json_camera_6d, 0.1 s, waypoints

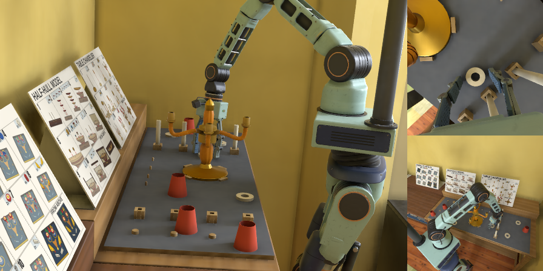R 8 54 2071, -14 98 13, -85 -19 50, 76. Base. Camera 1418, 6 -96 -26
{"arm": {"position": [0.008, 0.054, 2.071], "rotation": [-0.513, 0.039, -0.857, -0.846, -0.188, 0.498], "gripper": 0.076}, "base": [0.000, 0.000, 0.000]}

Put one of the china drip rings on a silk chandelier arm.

{"arm": {"position": [0.008, 0.054, 2.071], "rotation": [-0.520, 0.029, -0.853, -0.842, -0.183, 0.507], "gripper": 0.043}, "base": [-0.001, 0.000, 0.000]}
